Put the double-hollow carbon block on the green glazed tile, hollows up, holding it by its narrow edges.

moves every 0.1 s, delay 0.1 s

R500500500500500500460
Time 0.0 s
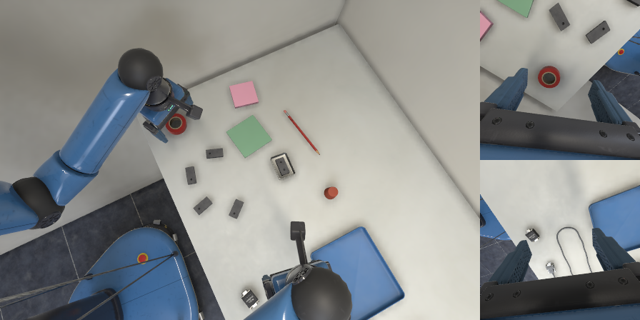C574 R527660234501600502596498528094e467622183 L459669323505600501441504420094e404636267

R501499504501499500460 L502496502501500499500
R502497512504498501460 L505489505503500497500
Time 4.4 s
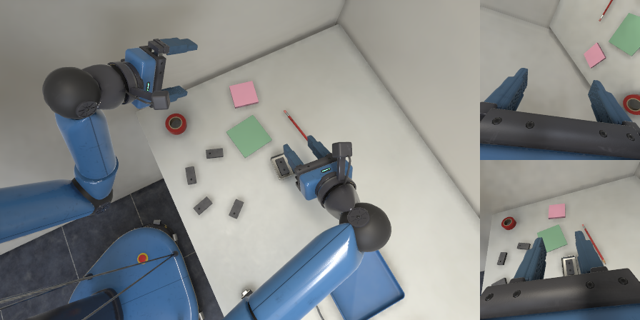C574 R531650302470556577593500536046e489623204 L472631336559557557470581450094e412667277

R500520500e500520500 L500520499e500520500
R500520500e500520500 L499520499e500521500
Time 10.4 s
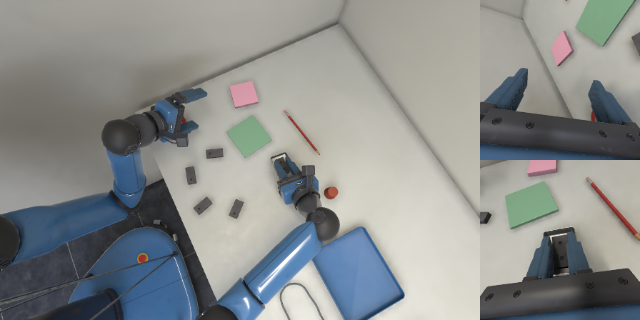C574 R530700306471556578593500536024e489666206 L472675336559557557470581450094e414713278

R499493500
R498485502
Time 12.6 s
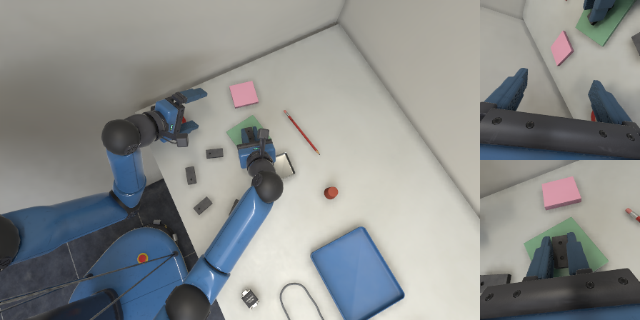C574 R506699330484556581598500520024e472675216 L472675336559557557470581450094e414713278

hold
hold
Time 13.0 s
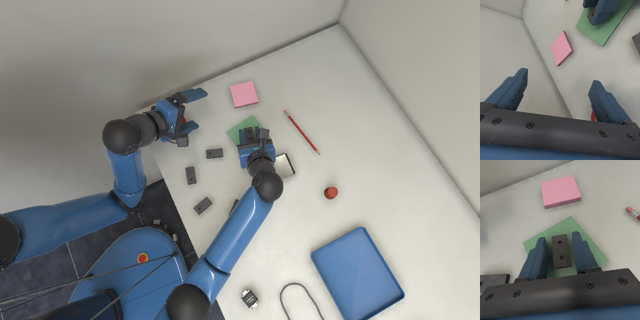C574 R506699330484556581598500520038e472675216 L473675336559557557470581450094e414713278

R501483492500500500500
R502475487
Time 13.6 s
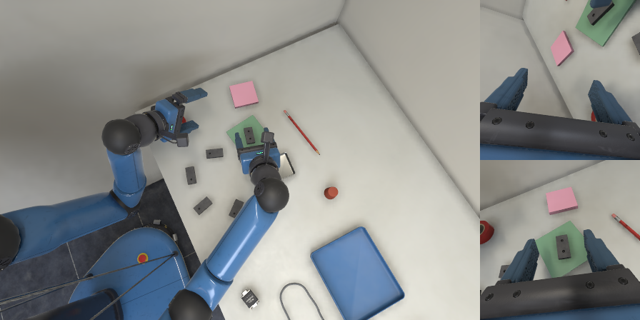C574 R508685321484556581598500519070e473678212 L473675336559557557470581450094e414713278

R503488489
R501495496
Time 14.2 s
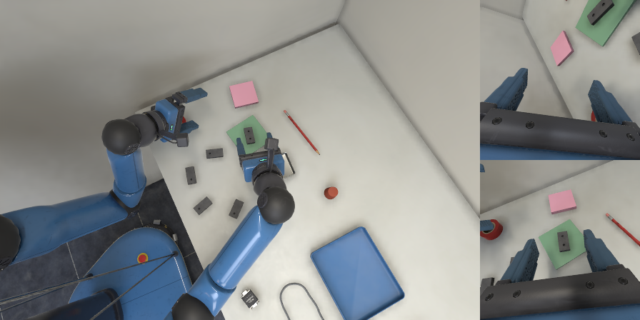C574 R509679316484556581598500519070e474680211 L472675336559557557470581450094e414713278

hold
hold
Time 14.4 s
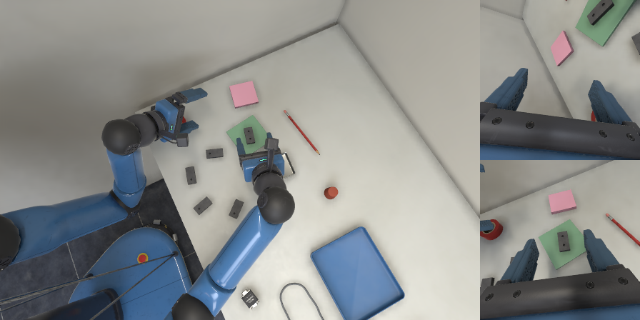C574 R509679316484556581598500519070e474680211 L472675336559557557470581450094e414713278

hold
hold
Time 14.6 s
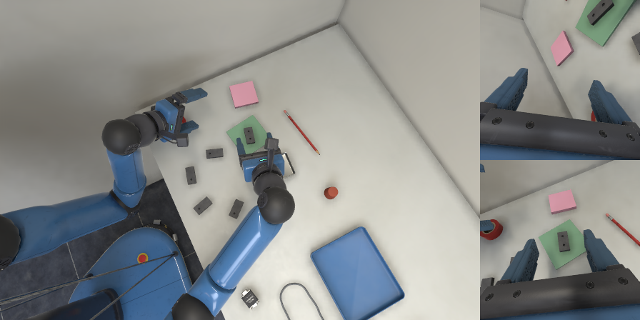C574 R509679316484556581598500519070e474680211 L472675336559557557470581450094e414713278

hold
hold
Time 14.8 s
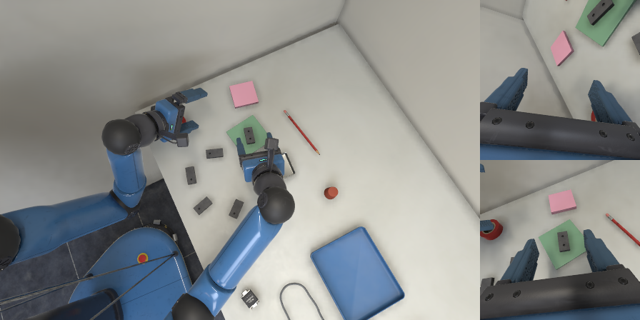C574 R509679316484556581598500519070e474680211 L472675336559557557470581450094e414713278

done
